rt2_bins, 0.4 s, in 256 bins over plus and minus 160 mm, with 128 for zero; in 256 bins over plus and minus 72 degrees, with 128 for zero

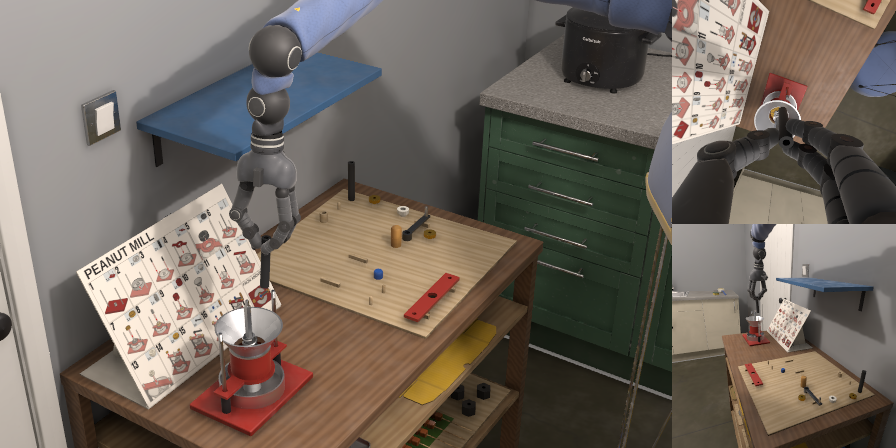R 866 -132 1124, 6 15 -99, -95 30 -1, 4, tips 0 -16 176, 15 12 178, -15 9 178. Base. Camera 715 1521 2129, 1 -86 -51, -100 0 -1

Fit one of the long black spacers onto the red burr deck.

0 122 114 120 127 135 129 255 128 128 128 128 128 128 128 128 128 128 128 128
